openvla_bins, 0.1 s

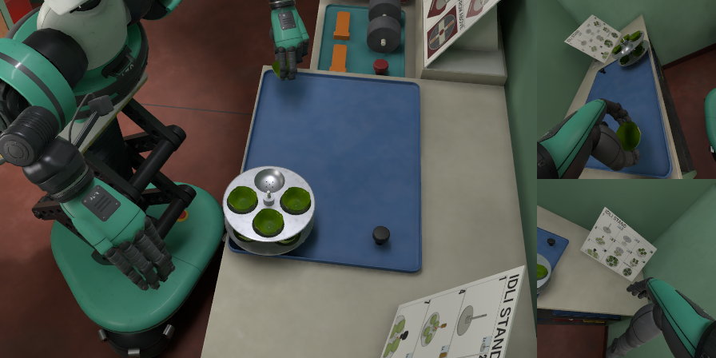R -192 99 877, 1 61 79, 85 42 -33, 96, tips 15 -12 123, 21 106 124, 4 106 125, -13 107 122, -28 104 102. L 33 -264 1451, 0 62 79, -27 -76 60, 49, tips 15 -14 124, 24 -77 125, 6 -79 125, -10 -41 65, -21 -39 59. Base. Camera 1073, -1 -61 -79

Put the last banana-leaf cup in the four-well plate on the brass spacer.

128 128 128 128 128 128 255 128 128 128 128 128 128 128 128 128 128 128 128 128 128 128 130 129 111 129 122 120 123 128 128 128 128 128 128 128 128 128 128 128 128 128 128 128 128 128 128
